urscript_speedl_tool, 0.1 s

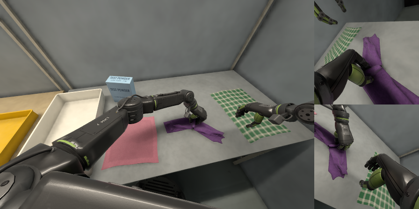R 427 443 284, 0 100 0, -27 0 96, 46, tips 15 16 124, 21 78 126, 4 77 125, -13 78 122, -28 80 109. L 247 579 354, 0 100 1, -97 0 24, 18, tips 15 -15 124, 21 -47 124, 4 -48 125, -13 -47 122, -28 -49 109. Base. Head 10 49. Camera 1415, 0 75 66, 100 0 0

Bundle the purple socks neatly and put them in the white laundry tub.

speedl(in_tool([0.000, 0.000, 0.000, 0.00, 0.00, 0.00]), a=5) # right
rq_move(131) # right
set_thumb([0.000, 0.000, 0.000]) # right
set_index([0.000, 0.000, 0.000]) # right
set_middle([0.000, 0.000, 0.000]) # right
set_ring([0.000, 0.000, 0.000]) # right
set_little([0.000, 0.000, 0.000]) # right
speedl(in_tool([0.000, 0.000, 0.000, 0.00, 0.00, 0.00]), a=5) # left
rq_move(245) # left
set_thumb([0.005, -0.208, -0.031]) # left
set_index([-0.010, 0.034, -0.017]) # left
set_middle([0.000, -0.002, -0.015]) # left
set_ring([0.000, 0.000, 0.000]) # left
set_little([0.000, 0.000, 0.000]) # left
set_base([0.000, 0.000, 0.00])
set_head([0.00, 0.00])
